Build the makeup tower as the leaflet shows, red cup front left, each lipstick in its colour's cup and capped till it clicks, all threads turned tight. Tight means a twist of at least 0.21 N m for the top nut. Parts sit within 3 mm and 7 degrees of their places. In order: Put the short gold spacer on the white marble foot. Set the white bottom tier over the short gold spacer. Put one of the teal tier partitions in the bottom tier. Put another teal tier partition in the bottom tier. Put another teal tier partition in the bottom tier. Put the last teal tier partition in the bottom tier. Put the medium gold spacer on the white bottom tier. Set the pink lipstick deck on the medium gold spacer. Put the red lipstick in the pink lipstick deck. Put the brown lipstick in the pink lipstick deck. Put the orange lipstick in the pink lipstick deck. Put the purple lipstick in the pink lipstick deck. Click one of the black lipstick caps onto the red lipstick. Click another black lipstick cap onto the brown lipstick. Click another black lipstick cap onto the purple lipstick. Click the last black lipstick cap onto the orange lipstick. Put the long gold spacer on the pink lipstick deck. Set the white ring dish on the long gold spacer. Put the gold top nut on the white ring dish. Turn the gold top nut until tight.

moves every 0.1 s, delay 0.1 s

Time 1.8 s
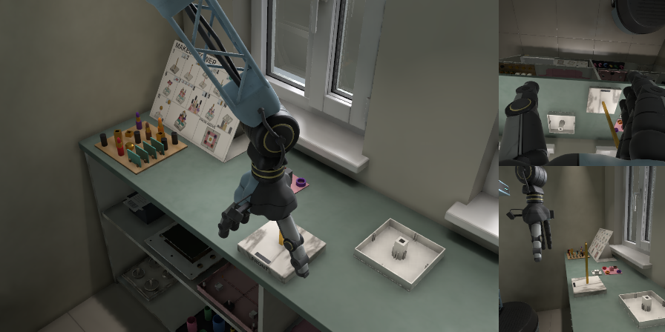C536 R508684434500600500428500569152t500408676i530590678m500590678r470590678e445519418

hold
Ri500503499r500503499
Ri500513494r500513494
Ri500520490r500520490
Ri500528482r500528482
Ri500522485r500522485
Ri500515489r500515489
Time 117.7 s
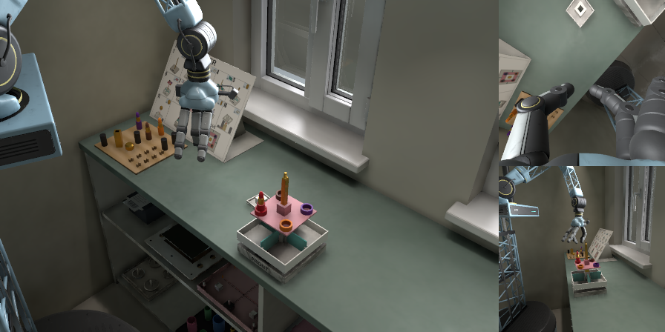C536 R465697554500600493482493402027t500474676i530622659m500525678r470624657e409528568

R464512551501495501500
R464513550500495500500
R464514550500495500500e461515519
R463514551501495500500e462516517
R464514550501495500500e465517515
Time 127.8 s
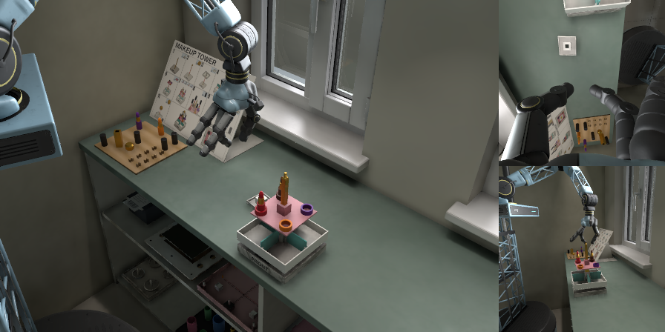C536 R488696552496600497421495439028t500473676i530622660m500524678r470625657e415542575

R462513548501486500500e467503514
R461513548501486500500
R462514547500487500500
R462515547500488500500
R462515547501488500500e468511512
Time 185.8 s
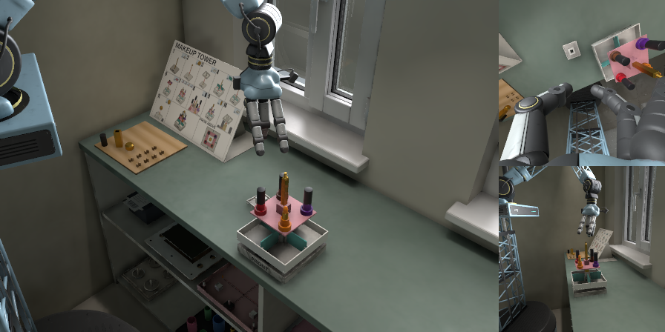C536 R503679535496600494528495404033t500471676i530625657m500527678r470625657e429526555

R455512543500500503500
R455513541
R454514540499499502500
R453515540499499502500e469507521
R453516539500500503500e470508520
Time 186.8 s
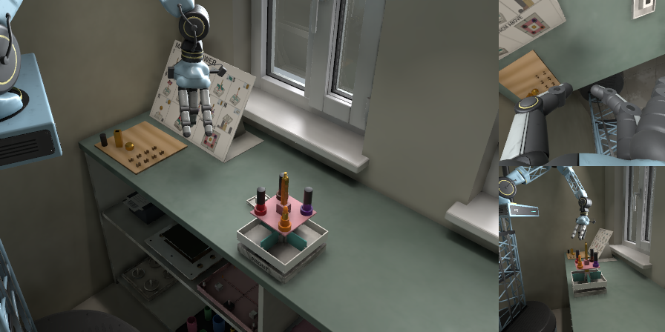C536 R453695578488599492529495404033t500471676i530625657m500527678r470625657e397531575

R450518534500500502500e470512513
R450518532500500503500e470513513
R449519531
R450519530500500502500
R448520529500500502500
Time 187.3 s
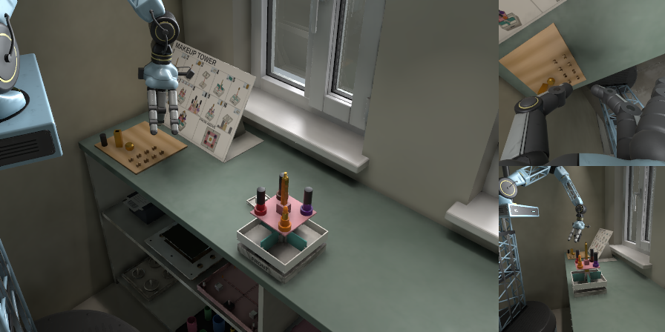C536 R427705595485598491529495404033t500471676i530625657m500527678r470625657e381538582

R448520529500500503500
R447521528
R448522526500500502500e471519510
R447523525500500503500e471520509
R448523524
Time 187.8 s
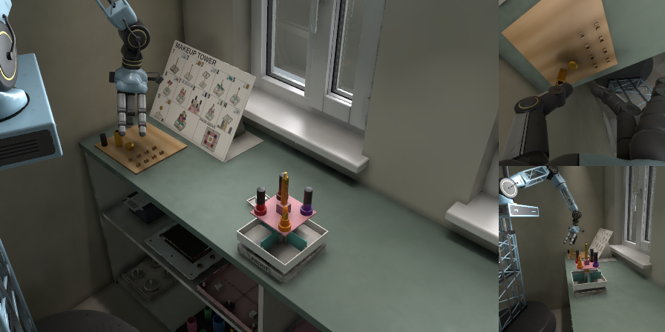C536 R399716610481598489529495404033t500471676i530625657m500527678r470625657e366547587

R451523521500500503500
R456522517
R467520511500500502500
R479516507500500502500
R490509503
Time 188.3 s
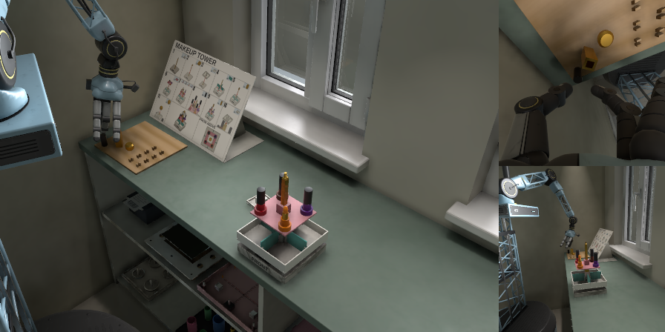C536 R377728619478597488529495404033t500471676i530625657m500527678r470625657e354557591

R497503501501500501500
hold
hold
hold
hold
hold
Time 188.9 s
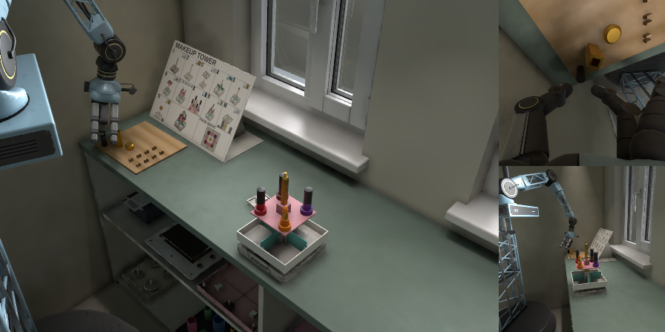C536 R375729620476597489529496404033t500471676i530625657m500527678r470625657e355559592

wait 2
R501506500
R502513500
R501518499
R500518500t500501500m500499500e503517506
R500515500t500505500m500496500e501515505
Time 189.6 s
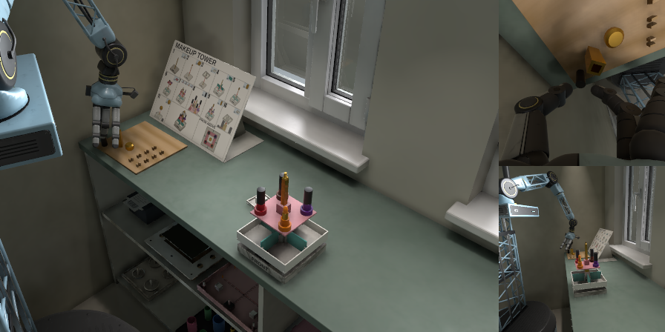C536 R376734620476597489529496404033t500471676i530625657m500527678r470625657e356563593

R500511500
R500506499m500496500
Rt500504500m500496500
R500500500t500504500m500496500
R500500500t500504500m500496500
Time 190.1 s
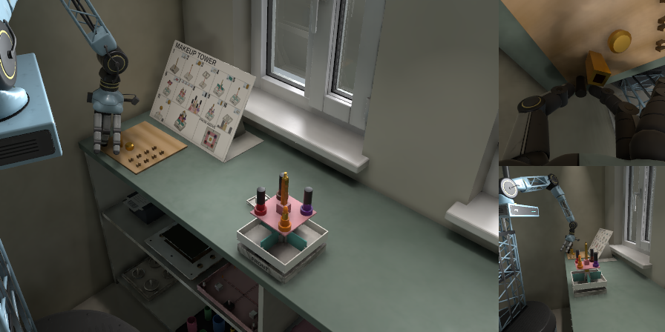C536 R376739620476596489529496404023t500476676i530625657m500522678r470625657e356568595

Rt500504500m500496500
Rt500499500m500499500
R500498500t500506498i500498502m500490497r500498501
R500488500t500513495i500494505m500479491r500495505
R500475499t500520491i500493506m500471486r500492507
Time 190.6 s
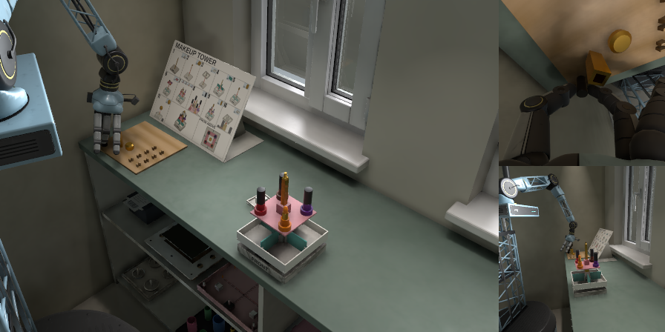C536 R376739620476597489529496404018t500478676i530625657m500519678r470624657e356567595

R503459497t500519492i500492506m500473487r500492506
R507449493t500519492i500492506m500473487r500492506e495457483
R518449482i500492506m500472487r500492506e502456482
R530455471i500492505r500492505e512459482
R539462463i500492505r500492505e522464484
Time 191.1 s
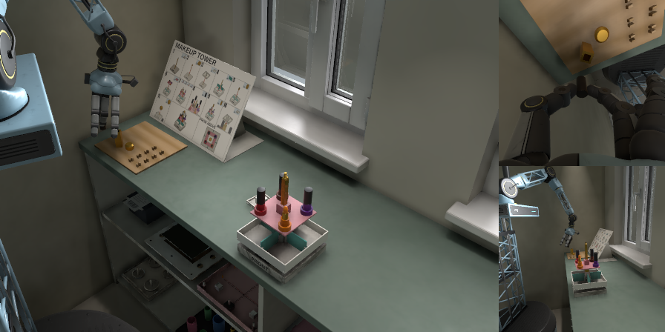C536 R379719617477597490529497404014t500480675i530614666m500517677r470613666e355549588

R543468458i500492505r500492505e526468485
R543473456i500492505r500492505e528473486
R544476456i500492505r500492504e529477486
R546478455i500494503r500495502e530480486
R547480454e531482487
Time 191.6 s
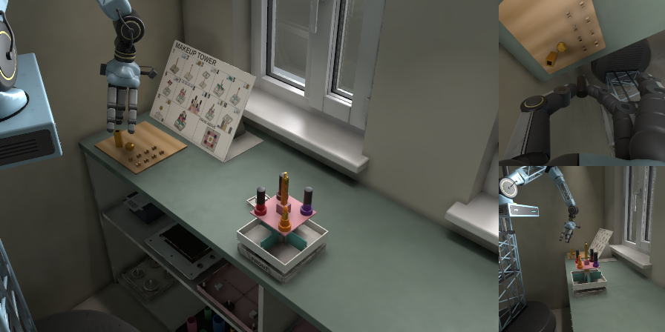C536 R400702595476597490529497404014t500480675i530602673m500517677r470601674e369532579

R546482454i500498501r500496501e532485487
R546483455i500497501r500496502e532487487
R546485455e532490487
R547485455e533491487
R547486454e533493487
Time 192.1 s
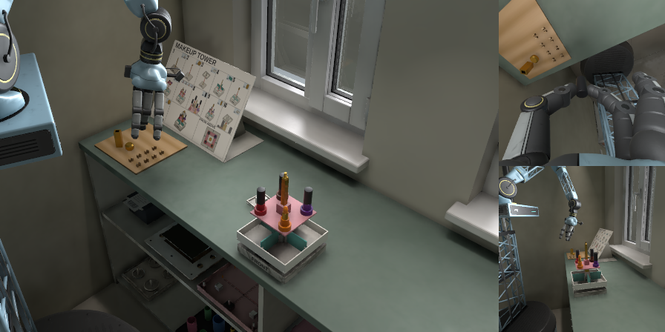C536 R424693571476597490529497404014t500480675i530596676m500517677r470595676e387524571

R547487454e533495487
R547488454499499500500e533497487
R547489455499498500500e533499486
R547490455499496500500e533500486
R547490455500495500500e533501486
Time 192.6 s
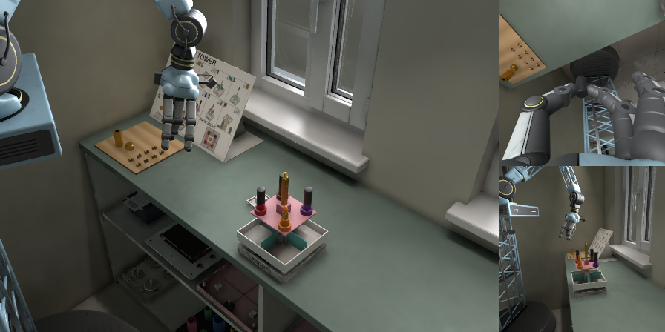C536 R449686547476596489530497405014t500480675i530595676m500517677r470595676e405521563

R547491455500493500500e533502486
R547492454499492500500
R548493455499491499500
R548493455499490499500
R548494455500489499500
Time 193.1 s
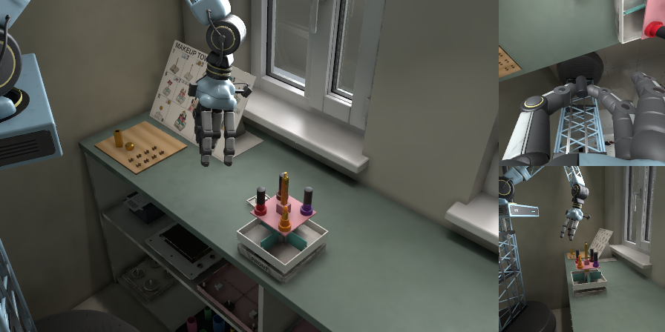C536 R473681523477596486542497409014t500480675i530595676m500517677r470595676e424522554

R548495455500488500500
R548496455499486500500e532510482
R548497456499485499500e531511482
R548499457500484499500e531511479
R548502457500483499500
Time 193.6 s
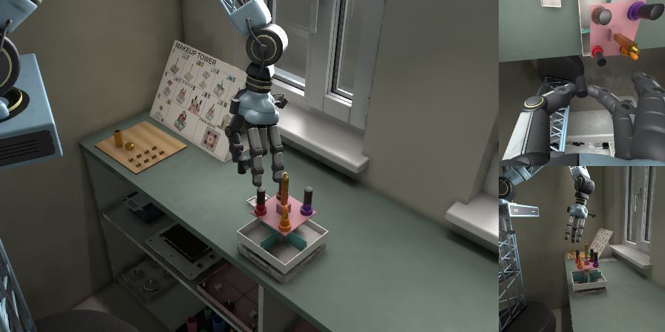C536 R499679499481596481562497422014t500480675i530595676m500517677r470595676e441526543

R546506461500483499500
R541509468500484499500
R529514481500488499500
R517516492499492499500
R507511500500496499500
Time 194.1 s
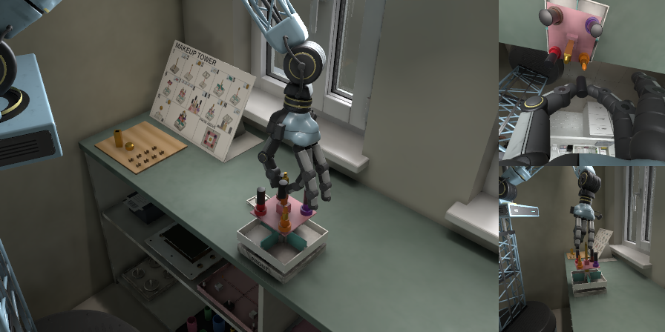C536 R520683480487596477582497442014t500480675i530595676m500517677r470595676e457533531

hold
R499500500500500499500
hold
hold
R499505501500500498500
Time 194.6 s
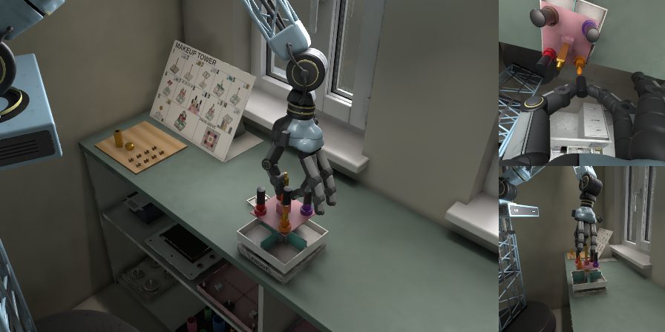C536 R522686480489596476584497445014t500480675i530595676m500517677r470595676e458535531

R498511500501500497500
R498516501
R500517500500500499500
R500518500
R500518500
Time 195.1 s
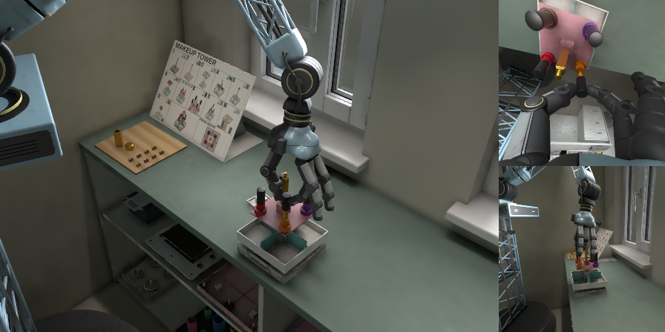C536 R522691480491597477584495445014t500480675i530595676m500517677r470595676e460537531

R500517500
R500514500
R499511500
R500509500
R500507500
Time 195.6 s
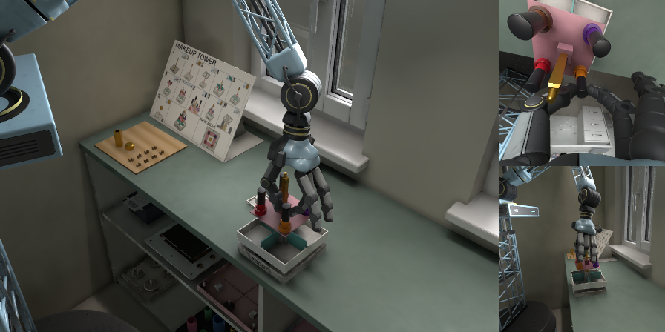C536 R522699480491597477584494445014t500480675i530595676m500517677r470595676e464543531

hold
hold
hold
R499501500
R499496500
